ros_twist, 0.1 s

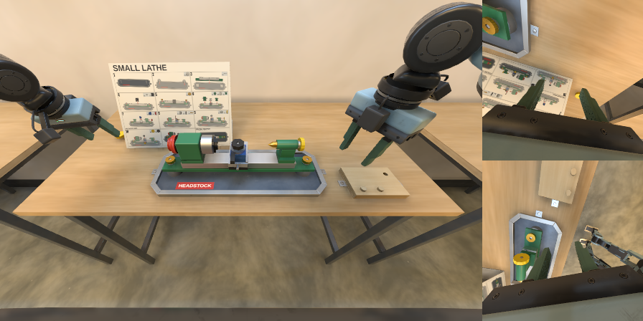R 466 -260 188, 1 2 -100, -89 -45 -1, 47. L 587 412 146, 41 -5 -91, -7 99 -9, 69. Base. Head 0 46. Camera 198 0 440, 69 0 -72, 0 -100 0

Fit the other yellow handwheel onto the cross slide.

right_twist: {linear: {x: 0.000, y: 0.000, z: 0.000}, angular: {x: 0.00, y: 0.00, z: 0.00}}
right_gripper: {position: 0.047}
left_twist: {linear: {x: 0.006, y: 0.005, z: -0.003}, angular: {x: -0.02, y: 0.01, z: 0.05}}
left_gripper: {position: 0.069}
cmd_vel: {linear: {x: 0.000, y: 0.000}, angular: {z: 0.00}}
head: {pan: 0.00, tilt: 0.00}
